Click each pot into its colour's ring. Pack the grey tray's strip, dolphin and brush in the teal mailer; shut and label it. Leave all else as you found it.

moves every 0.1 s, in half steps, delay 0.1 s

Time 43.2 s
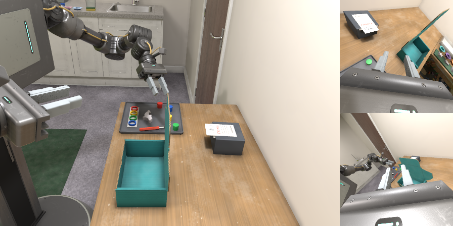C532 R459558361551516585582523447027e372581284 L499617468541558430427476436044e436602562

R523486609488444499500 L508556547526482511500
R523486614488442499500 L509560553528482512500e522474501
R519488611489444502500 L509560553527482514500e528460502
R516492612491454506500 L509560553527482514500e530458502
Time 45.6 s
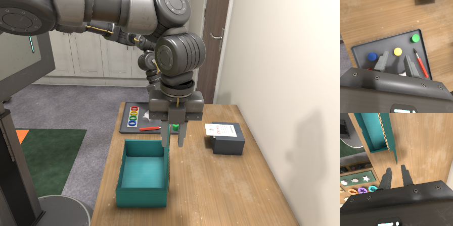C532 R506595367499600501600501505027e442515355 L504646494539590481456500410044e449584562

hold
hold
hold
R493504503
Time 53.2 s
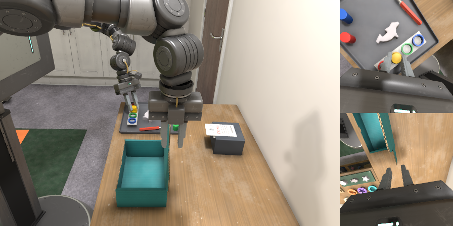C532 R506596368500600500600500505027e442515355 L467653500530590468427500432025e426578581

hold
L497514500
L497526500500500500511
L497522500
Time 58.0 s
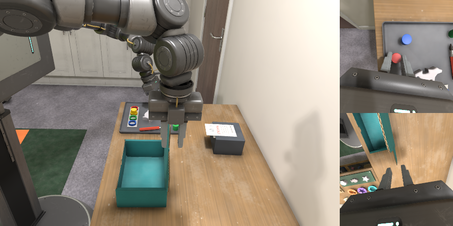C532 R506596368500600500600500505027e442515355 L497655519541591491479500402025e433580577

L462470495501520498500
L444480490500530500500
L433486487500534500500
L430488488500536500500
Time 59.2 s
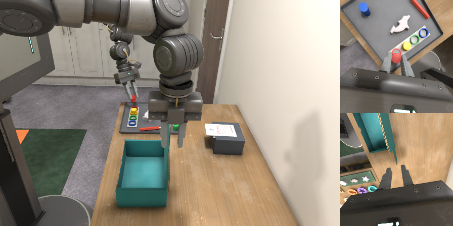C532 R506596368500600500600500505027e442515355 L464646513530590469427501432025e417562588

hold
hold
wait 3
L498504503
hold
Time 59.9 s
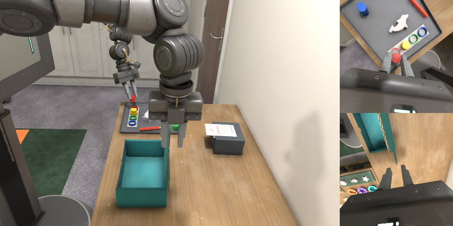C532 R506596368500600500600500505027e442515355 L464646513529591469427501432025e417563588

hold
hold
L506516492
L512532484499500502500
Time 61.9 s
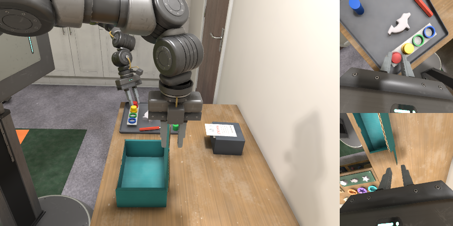C532 R506595367500600500600500505027e442515355 L467653510528591469427500432025e420569586

hold
hold
L497514500
L497524500500500500511
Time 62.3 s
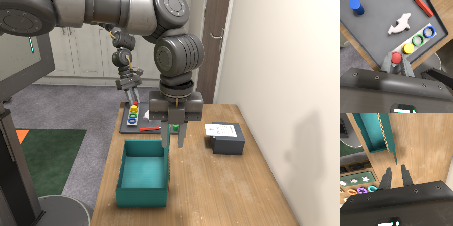C532 R506595368500600500600500505027e442515355 L467653510528591469427500432025e420570586

L497522500
hold
hold
hold
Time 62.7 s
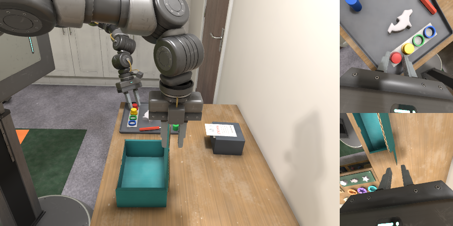C532 R506596368500600500600500505027e442515355 L467656510528591469427499432036e420571586

hold
hold
L494482505
L495458511500496500509
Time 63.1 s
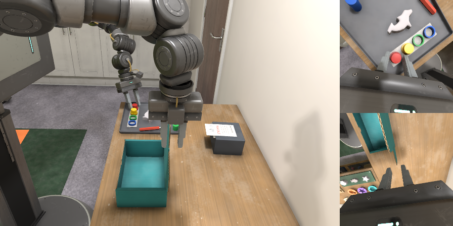C532 R506596368500600500600500505027e442515355 L466655511528591469427499432036e420570586

L512434511501484498500
L533426506501474498500
L559448503500470500500
L578480504500470500500
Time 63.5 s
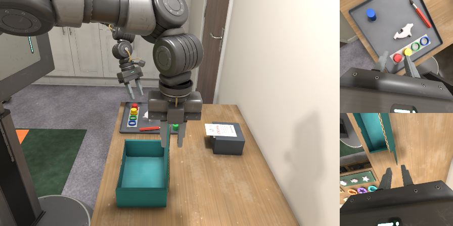C532 R506595367500600500600500505027e442515355 L473641512533591474438500421045e423567586

L588506503500468500500
L593516504500466497500
L595524504500466497500e561544452
L591526503500468497500
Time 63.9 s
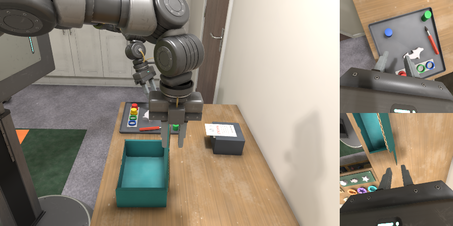C532 R506596368500600500600500505027e442515355 L493644513539590482459499409045e433575578

L574522503500476497500
L550518501501484498500
L525510503501490498500
L506504502
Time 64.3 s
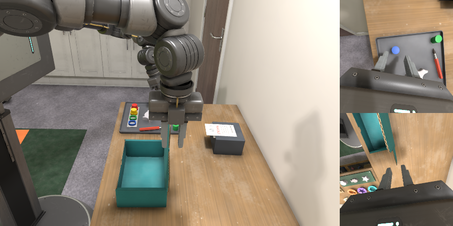C532 R506596367500600500600500505027e442515355 L505647513541590487471500404045e439580573

hold
hold
L504514498
L510526497
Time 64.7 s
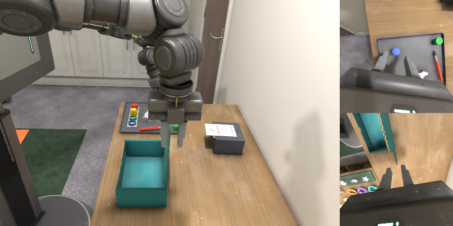C532 R506595367500600500600500505027e442515355 L505648513542590487472500404045e439580572

L512534496
L512534496
L510532497
L508526496
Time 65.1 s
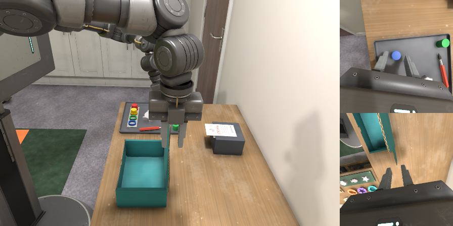C532 R506596368500600500600500505027e442515355 L508655512542590488472500404045e440584570

L504514498
hold
hold
L497500500500500500460
L497500500500500500460
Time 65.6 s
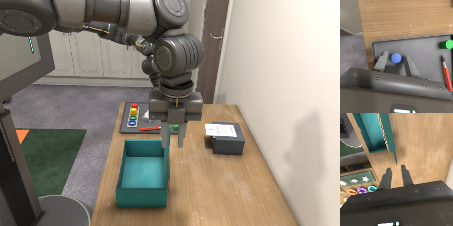C532 R506596367500600500600500505027e442515355 L509656512542590487471500404045e440585570

L498500499500500500461
hold
hold
hold
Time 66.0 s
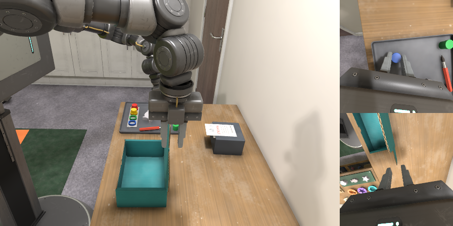C532 R506596368500600500600500505027e442515355 L509656512542590487471500404025e440585569

hold
hold
L498500499
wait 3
L492476497500504500500
L481454489500508500500
L455448473500512500500
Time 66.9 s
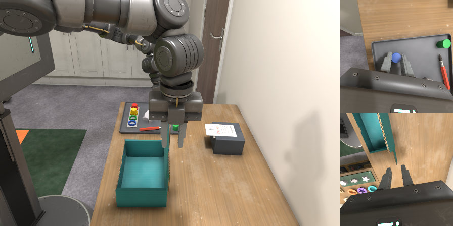C532 R506596368500600500600500505027e442515355 L508652511541590486469500405025e441583570

L429458455502520501500
L417474444500528500500
L412490441500534500500
L407500437499536502500
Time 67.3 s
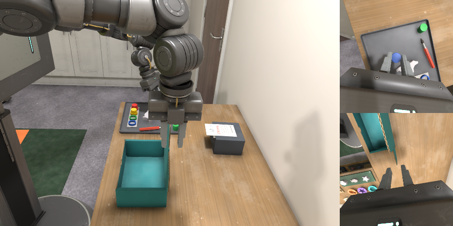C532 R506596367500600500600500505027e442515355 L492645500539590479452501412025e440581571

L404502435499534502500
L403502436500532500500e522508479
L406504439500530500500e530500475
L424502449500524500500e533496477
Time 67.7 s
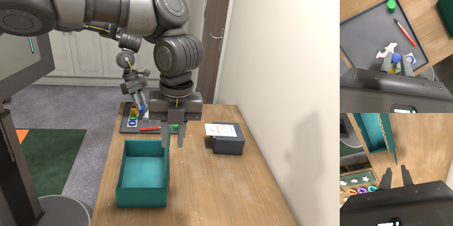C532 R506596368500600500600500505027e442515355 L472645487533590471433501426025e443582568

L445502464499518502500e526496477
L469502481499510502500e516498484
hold
hold
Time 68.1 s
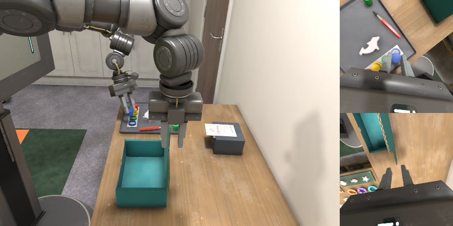C532 R506596367500600500600500505027e442515355 L465646482530590468427500432025e446582566

hold
L506516492
L513532485
L512536486
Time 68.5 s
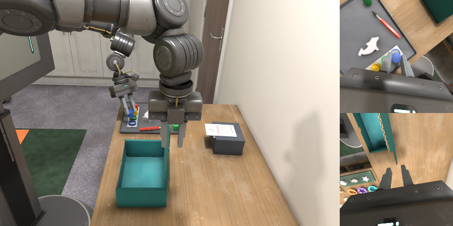C532 R506595367500600500600500505027e442515355 L467649481529590468427500432025e446584565

L506534492
L500532497
L498532499
L497530500
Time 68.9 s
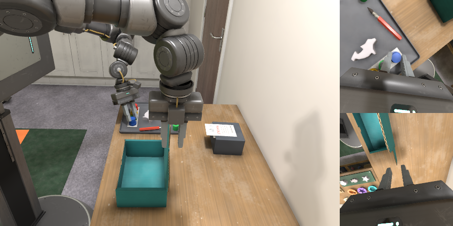C532 R506595368500600500600500505027e442515355 L468655479530590468427500432025e444589564

L497532500
L496534502
L497528500
L497514500
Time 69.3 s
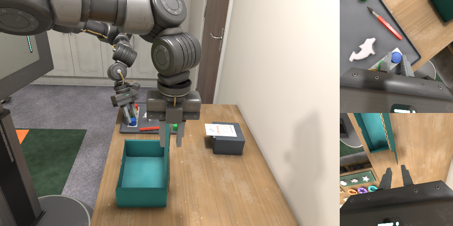C532 R505595367500600500600500505027e442515355 L468656479532589467427500432025e442589566

L497500500
L497486500
L497476500502500501500
L496480499
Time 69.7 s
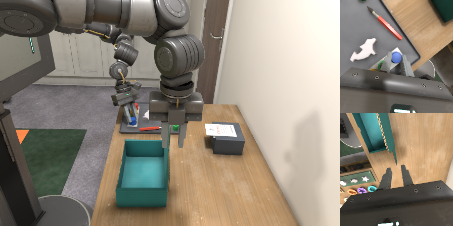C532 R506596368500600500600500505027e442515355 L468654480530590468427500432025e445588564

hold
L497500500
L499500502
hold
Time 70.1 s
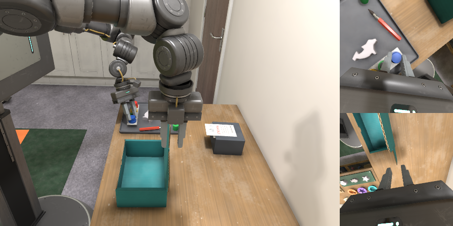C532 R506596367500600500600500505027e442515355 L468653480530590468427500432025e445587564

hold
hold
L497514500
L497524500500500500511
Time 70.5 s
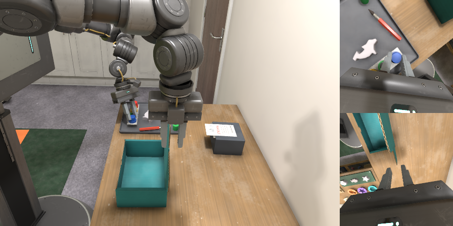C532 R506595367500600500600500505027e442515355 L468653480530590468427500432025e445588564

L497520500
hold
hold
L498500499
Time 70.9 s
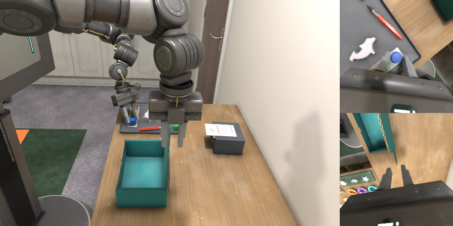C532 R506596368500600500600500505027e442515355 L468656480530590468427500432036e444589565

hold
hold
hold
L502480501501498498500
L510462500501496498509
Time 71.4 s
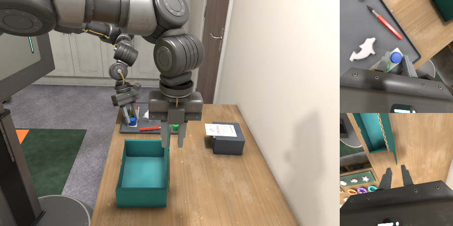C532 R506596368500600500600500505027e442515355 L468654480530590468427500431036e445588564

L549464493498492499500
L588480486497488498500
L610490487498484496500
L613492492496482495500e530496467
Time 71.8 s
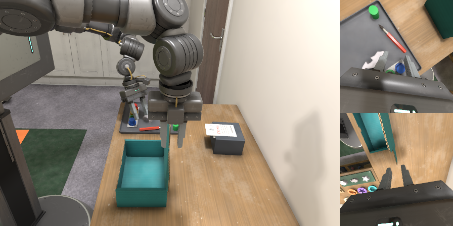C532 R506596367500600500600500505027e442515355 L484649478534589469433500426045e450586560

L614492495496480495500e530496467
L608494496496482495500e530500465
L588496496496486495500
L563498498498490496500
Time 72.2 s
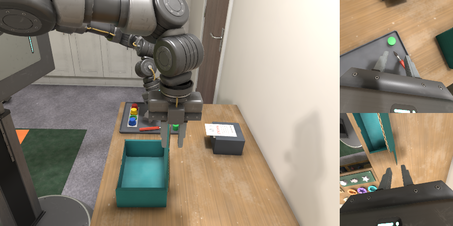C532 R506596367500600500600500505027e442515355 L506648476540587472443499418045e456585554

L532498500
hold
L497500500
hold
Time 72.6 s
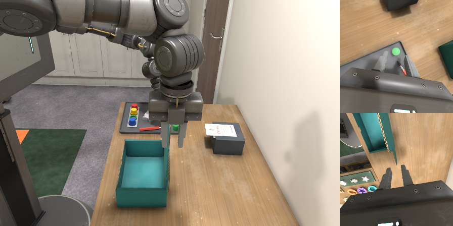C532 R506596368500600500600500505027e442515355 L511647476541587472444500417045e457585553

L498504499
L504514498
L509524494
L511530491
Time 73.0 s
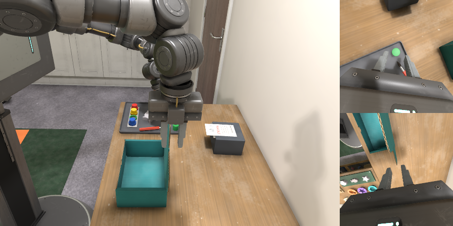C532 R506596368500600500600500505027e442515355 L512650476541587472444500417045e457586552

L512532489
L511530491
L507526493
L502514497
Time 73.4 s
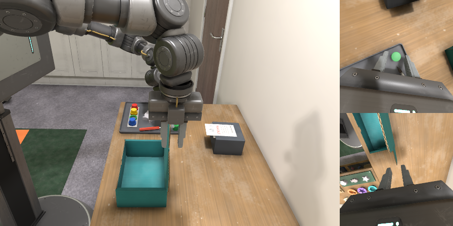C532 R506596367500600500600500505027e442515355 L515656474541587472444500417045e457590549

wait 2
L497500500500500500460
L498500499500500500460
L498500499500500500460
hold
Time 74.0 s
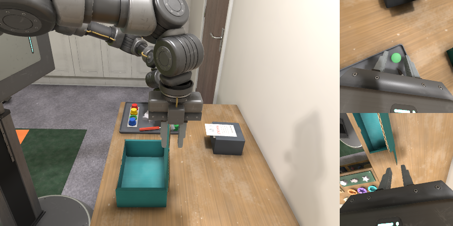C532 R506596367500600500600500505027e442515355 L515656474541587472444500417045e457590549

hold
L497500500501500498460
L497500500501500498473
hold
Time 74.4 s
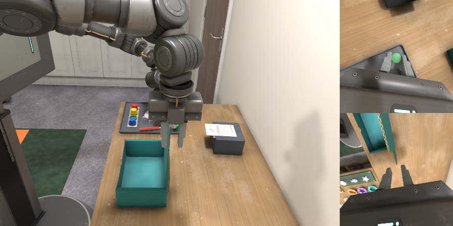C532 R506596367500600500600500505027e442515355 L515656474542587473444501417025e457590549

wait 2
L490482510500502500500
L479466522499504502500
L454464541499508502500
L429472555500512500500
